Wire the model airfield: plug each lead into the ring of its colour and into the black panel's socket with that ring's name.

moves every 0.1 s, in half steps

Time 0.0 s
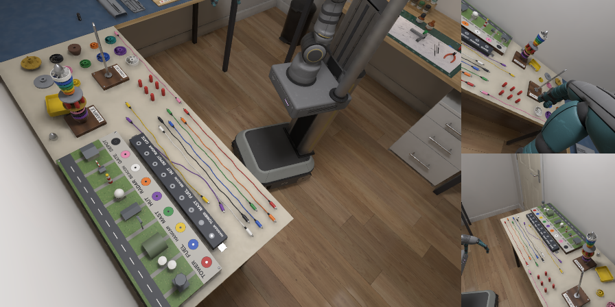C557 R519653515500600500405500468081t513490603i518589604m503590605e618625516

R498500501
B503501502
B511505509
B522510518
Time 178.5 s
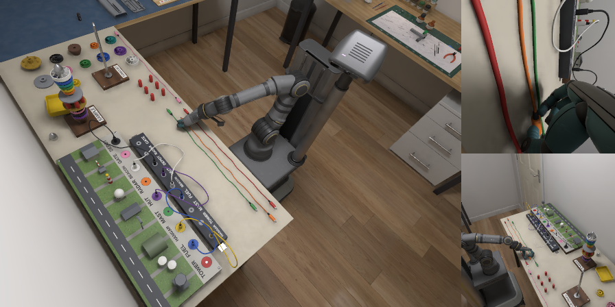C557 R485748446457574551423499436008t514525590i515554592m505536563e596699467

hold
hold
Ri501495500
Ri501495500
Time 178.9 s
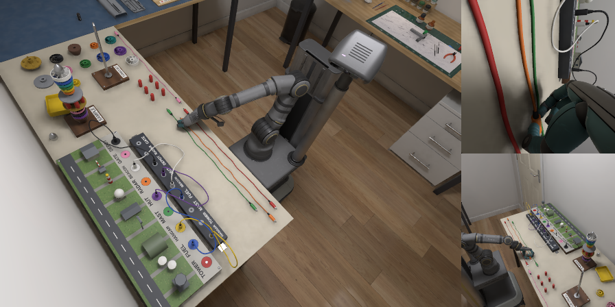C557 R484748445456574550424499436003t515528590i515552592m505536563e596699467

Rt500502500i501494500
Rt500498500
Rt500500499i500497498m500500499
Rt500503498i501494497m500500498
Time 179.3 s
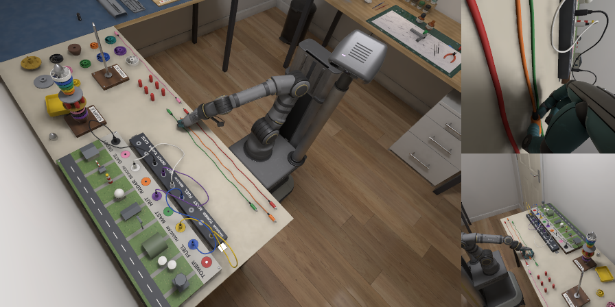C557 R484748445456574550424499436003t514528590i515550592m505536562e596699467

Rt501505498i501494497m500500497
Rm500500497
Rm500500497
Rm500500497
hold
Rm500500497
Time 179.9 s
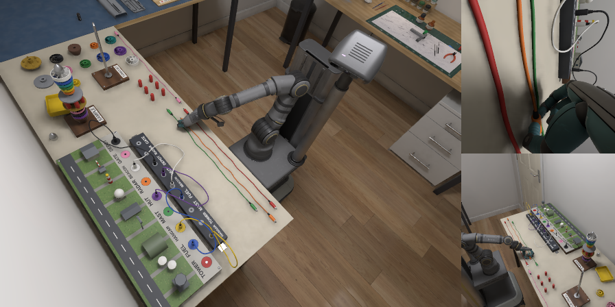C557 R484748445456574551424499436001t515529590i515550591m505537557e596699467

hold
hold
R500488500t501506498i502492497m500500498
R497466499499502498500t501507497i502491496
R491438490492508496500m500501498
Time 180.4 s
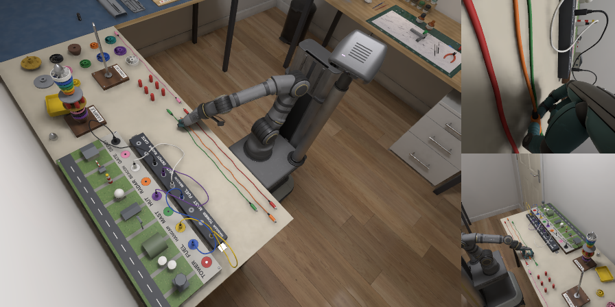C557 R485748445457575551423500436001t515529590i516549592m505537555e596700467

R482422481487516492500t500505498i500494497
R474414469478522488500t500503499i500496498
R469414461473522485500
R464424454466518482500
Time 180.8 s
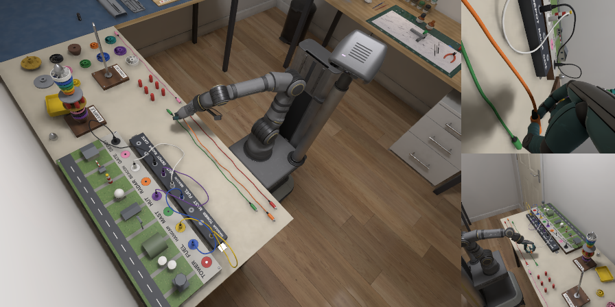C557 R481732441467583546416497445002t515529590i515549592m505538553e589697465

R462438451463514481500m500500501
R461452449461508481500t500504498
R459462450459506482500i501495498
R459468450458502480500t501506497i501494497m500500499
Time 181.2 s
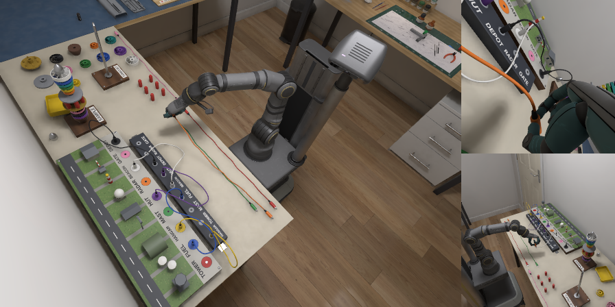C557 R475723432481594527413496452002t515529590i516549592m505538554e578695458

R459472450456502481500i501493496
R458474449456502481500i501494497
R458474449456502481500i501493496
R458476449458502480500i501494497
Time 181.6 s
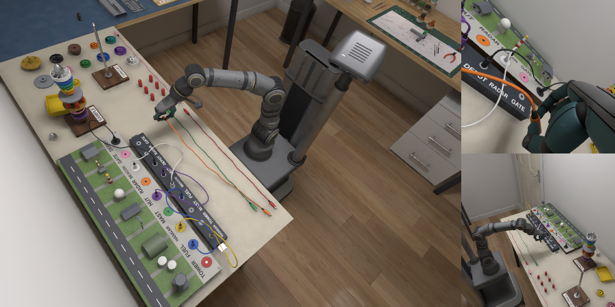C557 R468718422493600501411494454002t515529590i516549592m505538553e567696449

R459476450458502480500i501493496
R462478451458502480500t500507497i501492496
R463482452456502481500t500508496
R465492456456502481500t501508496
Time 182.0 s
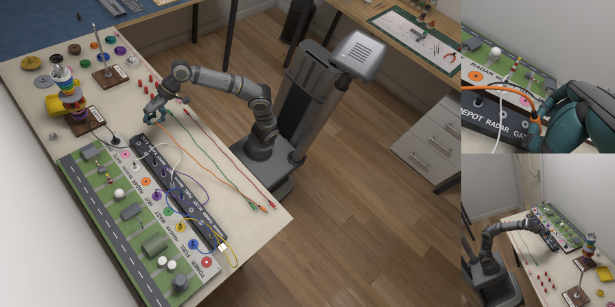C557 R462714412504597476410493457002t515529590i515549592m505538553e555699442

R469500458458504480500
R473512463458504480500
R477522465459506479500
R480534470458506477500t501507497i502493496
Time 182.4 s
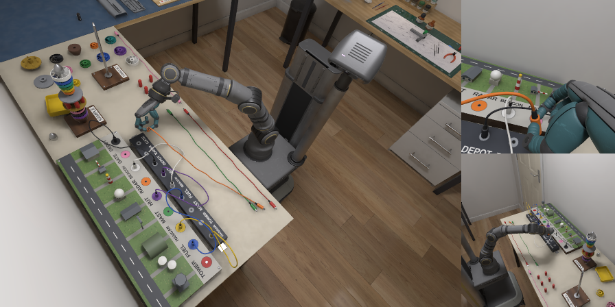C557 R457715405515587452408494461002t515529590i515549592m505538553e548703441

R485542471458508477500t500504498i501495497
R489550476459508479500i501496498
R491552480462508480500m500500501
R493554483469506482500
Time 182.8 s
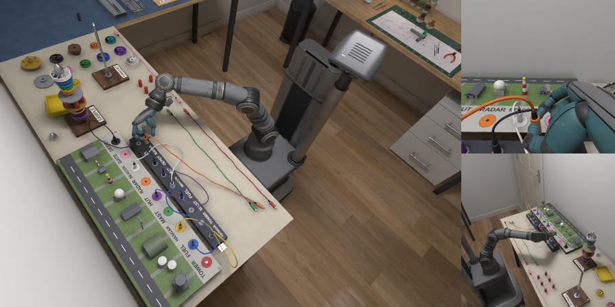C557 R455723399522570432406497466002t515529590i516549592m505538553e546703442

R494552484473506485500
R495550489482504491500
R497544495488502493500
R498530497
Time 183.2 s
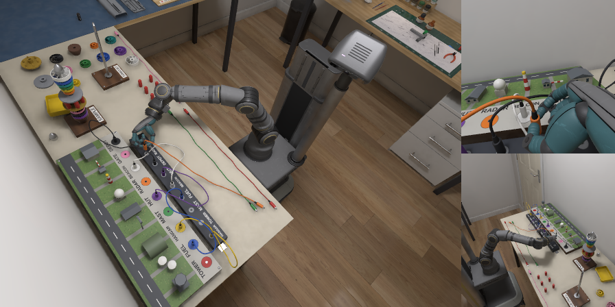C557 R454731397525558423405500469002t515529590i516549592m505538554e545704442

hold
hold
hold
hold
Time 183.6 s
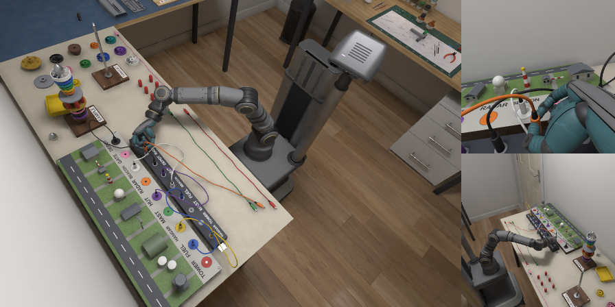C557 R454733397525557422405500469002t515529590i516549592m505538554e545704442

hold
R501498502
hold
hold
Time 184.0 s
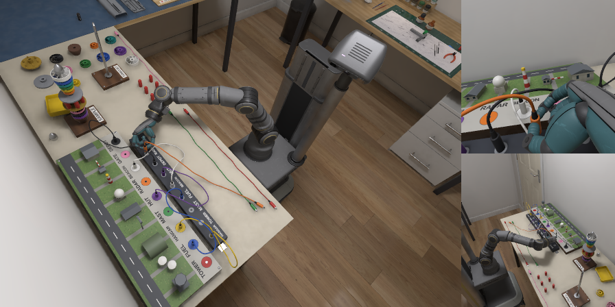C557 R454733397525558422405500469002t515529590i516549592m505538554e545704442

hold
R500504500504500502500
R500508500508500504500
R500512500509500506500
R500512500508500504500
